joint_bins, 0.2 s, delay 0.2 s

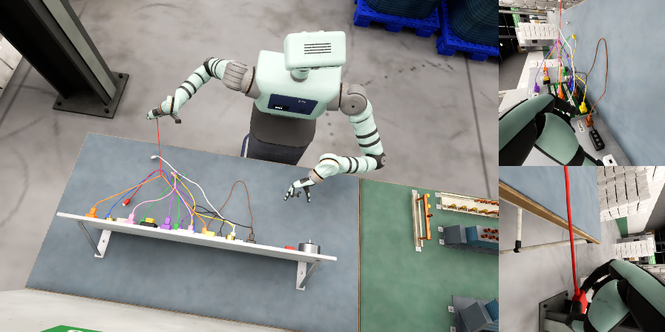R joints -36 29 40 121 35 -97 58, 94 -642 38, -44 -24 -87, 49 -87 0, 6, tips 15 27 91, 15 53 91, 5 38 53. L joints 35 44 -34 134 56 -78 -8, 449 91 161, 71 6 -71, -9 100 0, 61, tips 13 10 103, 13 -89 104, 5 -37 62. Torso joints 238. Base. Camera 764 -136 1290, -36 0 -93, -15 99 6

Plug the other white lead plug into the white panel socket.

128 128 128 128 128 128 128 0 128 128 128 128 128 128 128 128 128 128 128 128 128 128 128 128 192 128 128 128 128 128 128 128 128 128 128 128 128 128
